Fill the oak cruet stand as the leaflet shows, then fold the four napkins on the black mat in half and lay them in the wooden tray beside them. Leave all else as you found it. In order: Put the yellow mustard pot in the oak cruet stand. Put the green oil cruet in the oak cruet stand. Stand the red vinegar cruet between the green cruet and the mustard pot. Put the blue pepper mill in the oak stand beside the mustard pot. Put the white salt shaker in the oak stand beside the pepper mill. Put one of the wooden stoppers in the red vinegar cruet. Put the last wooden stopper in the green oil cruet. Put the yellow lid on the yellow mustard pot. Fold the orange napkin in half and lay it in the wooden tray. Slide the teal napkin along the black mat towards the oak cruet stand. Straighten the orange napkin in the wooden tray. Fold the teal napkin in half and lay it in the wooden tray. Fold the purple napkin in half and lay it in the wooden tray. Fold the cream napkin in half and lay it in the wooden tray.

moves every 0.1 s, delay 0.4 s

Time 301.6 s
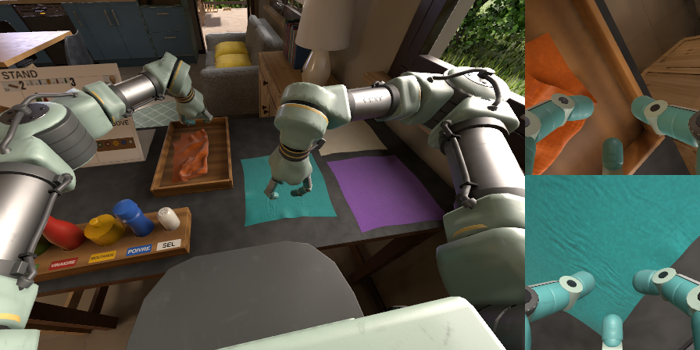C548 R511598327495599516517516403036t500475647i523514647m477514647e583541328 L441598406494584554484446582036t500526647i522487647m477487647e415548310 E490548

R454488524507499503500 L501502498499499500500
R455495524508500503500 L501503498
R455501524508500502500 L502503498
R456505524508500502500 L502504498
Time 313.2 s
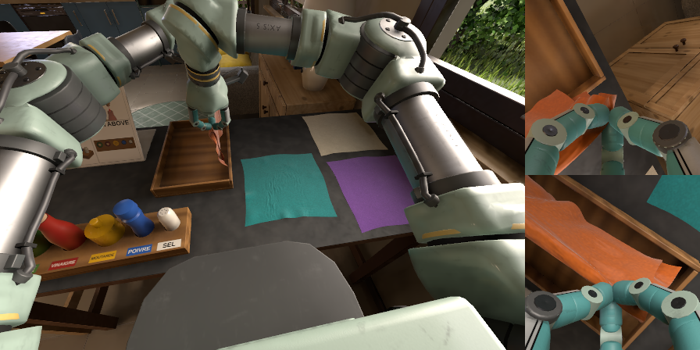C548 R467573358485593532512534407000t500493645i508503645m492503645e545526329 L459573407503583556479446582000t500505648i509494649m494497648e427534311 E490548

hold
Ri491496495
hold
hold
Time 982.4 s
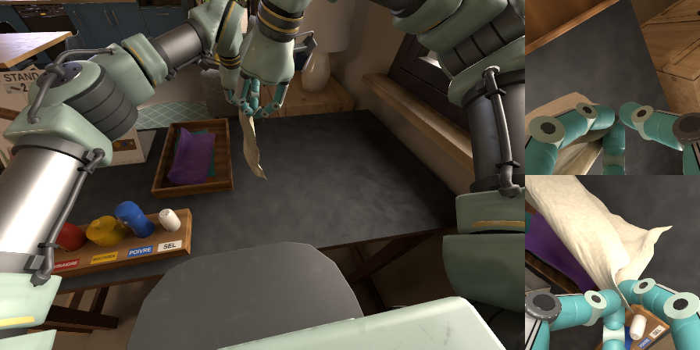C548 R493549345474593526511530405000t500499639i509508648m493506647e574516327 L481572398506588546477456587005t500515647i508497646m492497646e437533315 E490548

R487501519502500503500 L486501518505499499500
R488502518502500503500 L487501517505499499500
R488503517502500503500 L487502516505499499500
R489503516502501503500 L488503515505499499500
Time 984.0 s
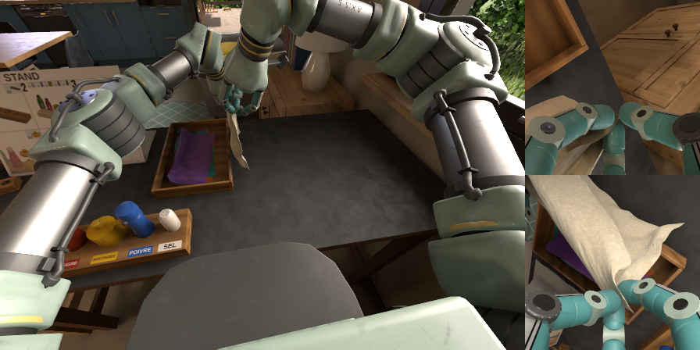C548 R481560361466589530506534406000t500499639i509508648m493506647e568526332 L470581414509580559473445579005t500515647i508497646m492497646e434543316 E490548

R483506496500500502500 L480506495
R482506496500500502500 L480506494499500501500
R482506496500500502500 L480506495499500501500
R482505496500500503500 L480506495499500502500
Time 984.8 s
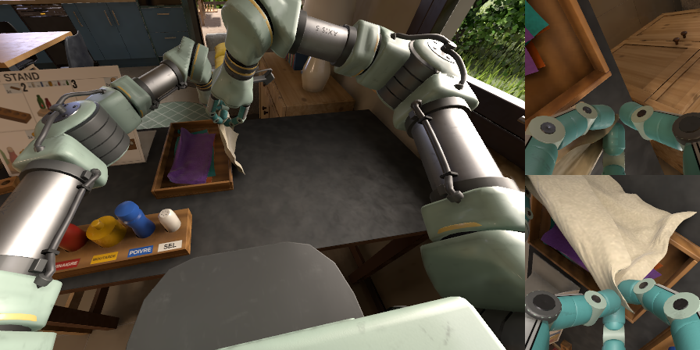C548 R472566359462588530504534406000t500499639i509508648m493506647e562531334 L459587413508582557474446580005t500515647i508497646m492497646e425547315 E490548

R480506495500500502500 L479506495
R480506495500500502500 L479506495
R481505495500500502500 L480506495499501500500
R481505496500500502500e488506501 L481506495e492510497
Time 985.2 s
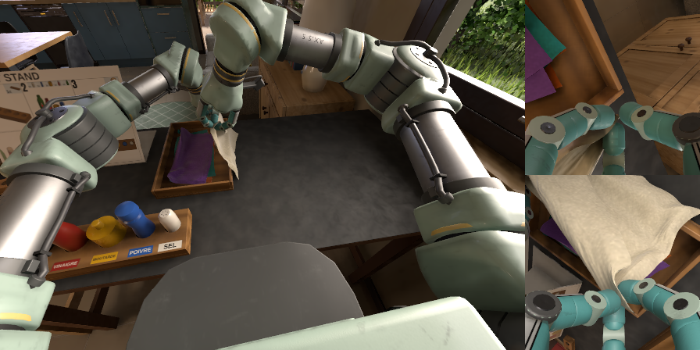C548 R466568358460587529504533406000t500499639i509508648m493506647e557533335 L453590411507582557475446581005t500515647i508497646m492497646e420548313 E490548

R483504496500500502500e487508501 L483505495
R486504497500500502500e488508501 L485504495499500501500
R490502497e490507501 L489503496
R494501497e493506501 L493501497
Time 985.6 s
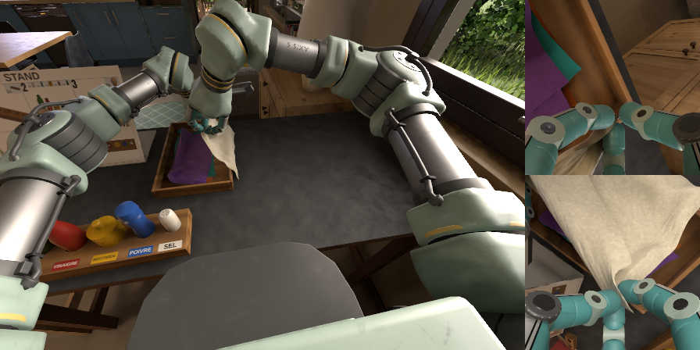C548 R459570357458586529503533406000t500499639i509508648m493506647e552535335 L446592410507583556475447581005t500515647i508497646m492497646e415550312 E490548

R497500498
hold
hold
hold
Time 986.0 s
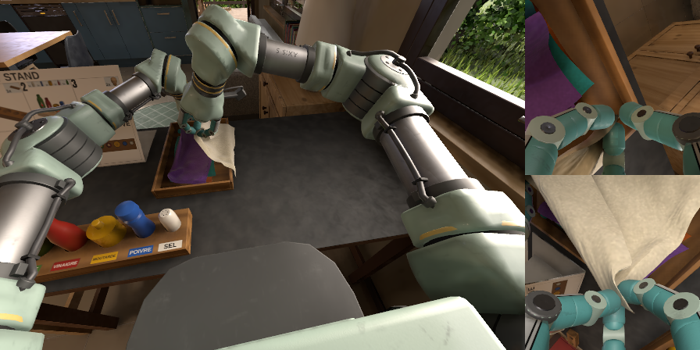C548 R455571356457585529502533406000t500499639i509508648m493506647e549536335 L442594409506583555476448582005t500515647i508497646m492497646e413551311 E490548

hold
hold
R501498498
R502498498 L502499498
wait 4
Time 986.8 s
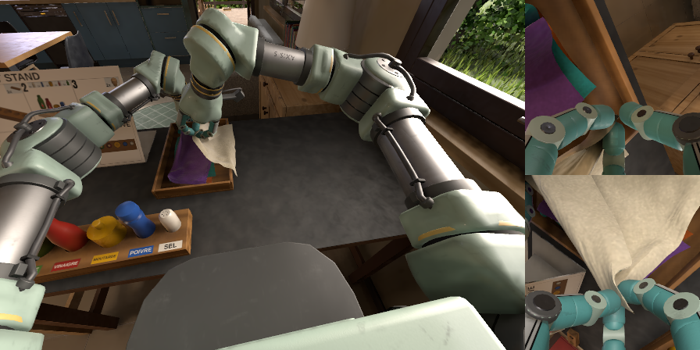C548 R455572356457585529502533406000t500499639i509508648m493506647e549537336 L441594409506583555476448582005t500515647i508497646m492497646e412552311 E490548

L500498499
hold
hold
hold
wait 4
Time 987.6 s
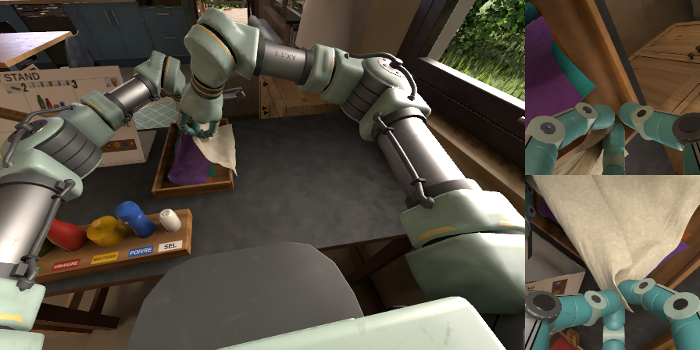C548 R455572356457585529502533406000t500499639i509508648m493506647e549537336 L442594409506583555476448582005t500515647i508497646m492497646e413552311 E490548

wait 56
R499499499 L500499498
R498499499 L498499498
R495499498500500501500 L496499497
R492499497499500502500 L493499497
R489500497 L491500496
R488500497500500503500 L489500496
R487500497500500503500 L489501496499500501500
R486499496500500503500 L488501497
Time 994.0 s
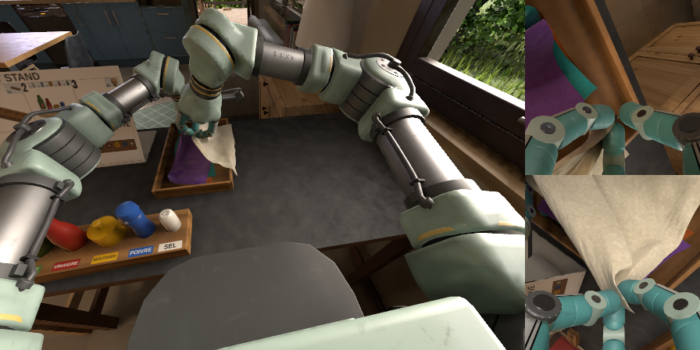C548 R454572356456585529502533406000t500499639i509508648m493506647e548538336 L440594409506583555476448582005t500515647i508497646m492497646e412552311 E490548

R486499496 L488501497
R486500496500500503500 L488500496
R487500497 L488500496
R487500496500500503500 L489500496
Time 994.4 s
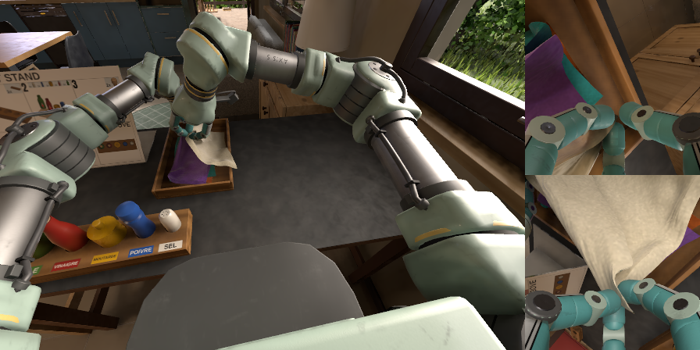C548 R449572355454584528501532405000t500499639i509508648m493506647e545539336 L437595408506584554476448582005t500515647i508497646m492497646e410552310 E490548

R487499497500500503500 L489500497
R489499497 L490500497499500501500
R492499497499500502500 L493500497
R495499497 L495500497
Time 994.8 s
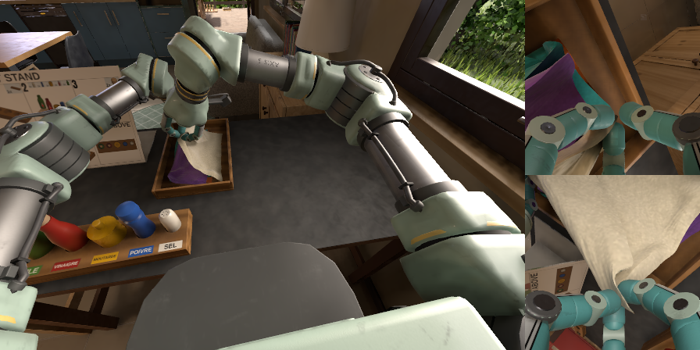C548 R445573354452583528500532405000t500499639i509508648m493506647e541540335 L433596408505584554476448582005t500515647i508497646m492497646e407553309 E490548

R498499498 L498499498
hold
hold
hold
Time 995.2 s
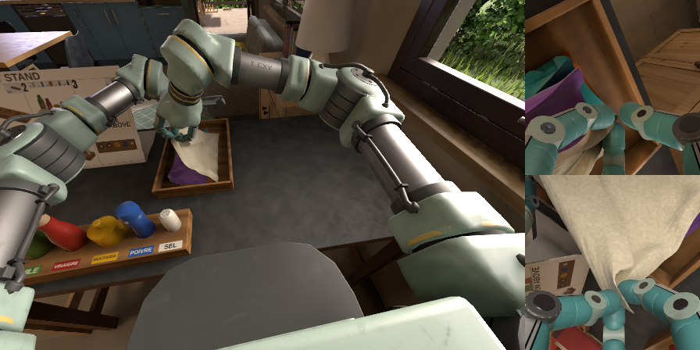C548 R441573354450582527500531405000t500499639i509508648m493506647e539541335 L430596407505584553476449583005t500515647i508497646m492497646e406553308 E490548

hold
R501500499
R502501499501500499500
R504503499501500498500
R505505500501500497500 L501498498
R507507500501500496500
R508508500501500496500 L501497498
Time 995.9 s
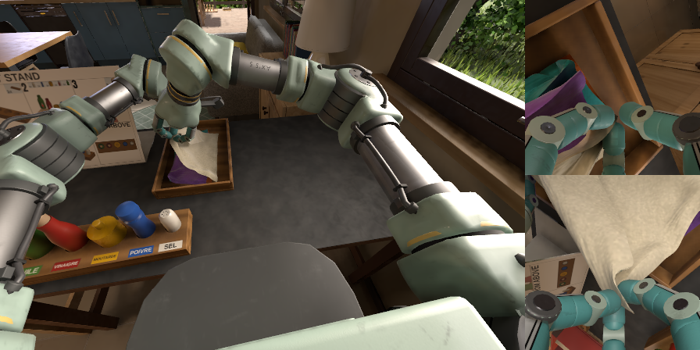C548 R441573354450582527500531405000t500499639i509508648m493506647e539542335 L429596407505584553476449583005t500515647i508497646m492497646e406553308 E490548

R509509500501500495500
R509510500501500495500
R508510500501500495500
R508510500501500495500
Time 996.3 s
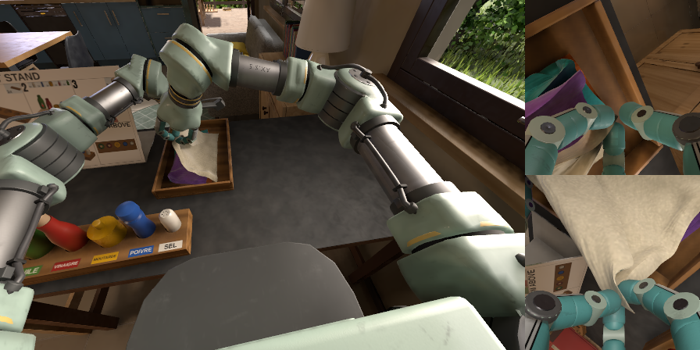C548 R442575354452583528501532405000t500499639i509508648m493506647e539541335 L429596407505584553476449583005t500515647i508497646m492497646e406553308 E490548

R509511500501500494500 L500498499
R510512500501500494500
R510513500501500493500
R511514500500500493500
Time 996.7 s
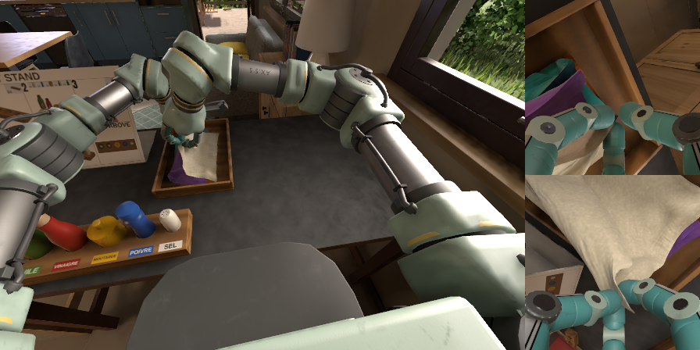C548 R445579354457586529503533406000t500499639i509508648m493506647e539541335 L429596407505584553476449583005t500515647i508497646m492497646e406552308 E490548

R511514500500500493500 L501499498
R512515500500500493500
R512515500501500493500 L500500498
R512515500501500492500
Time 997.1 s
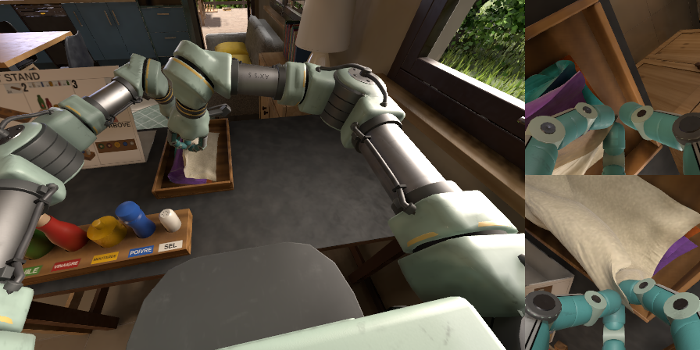C548 R448584355463588530505534406000t500499639i509508648m493506647e539541335 L429596407505584553476449583005t500515647i508497646m492497646e406552308 E490548

R512514500501500492500 L500500498
R511514500500500493500 L499500498
R509513500500500493500 L499501498
R508512500500500494500 L499502498500500499500
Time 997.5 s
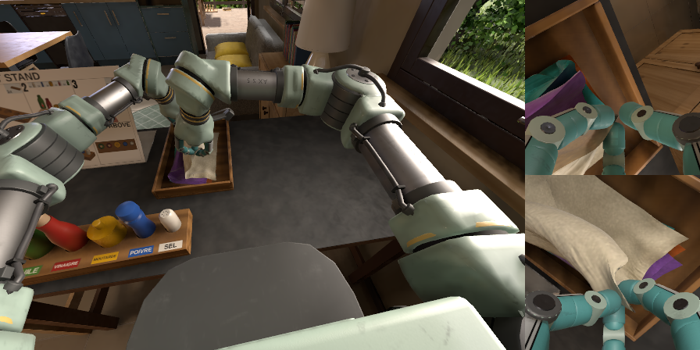C548 R452589355470591530508534406000t500499639i509508648m493506647e539541335 L429596407505584553476449583005t500515647i508497646m492497646e406553308 E490548

R506511499501500494500 L499503498
R506510499501500494500 L498504498
R506510499501500494500 L498504498
R506510500500500494500 L497504498501500499500
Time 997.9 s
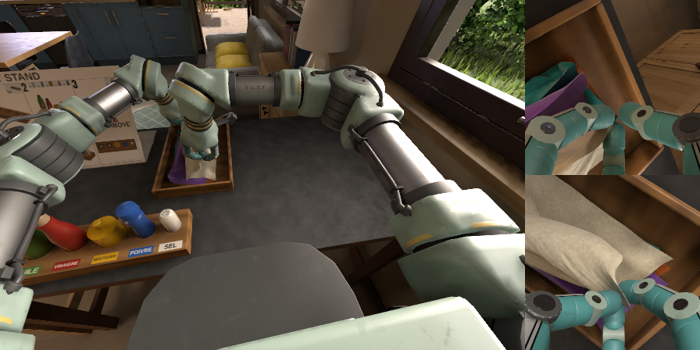C548 R455594355478593530511533406000t500499639i509508648m493505646e538541335 L429597407505584553476449583005t500515647i508497646m492497646e405553308 E490548

R505510499500500494500 L498503498
R504509499500500495500 L498502498
R503506499500500496500 L499501498
R503503500
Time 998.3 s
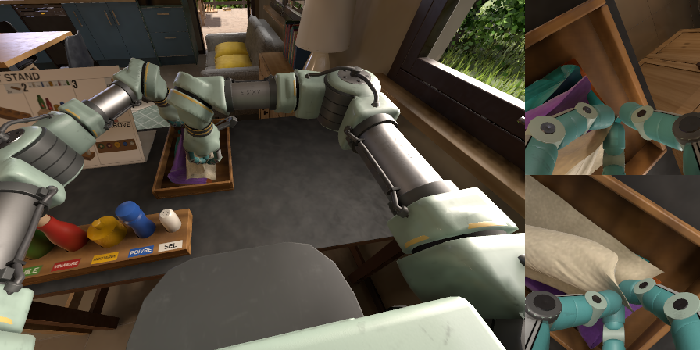C548 R457598356484594531513533407000t500499639i509508648m493505646e536541335 L428598407506584553476449583005t500515647i508497646m492497646e405554307 E490548

hold
R502500499
hold
hold
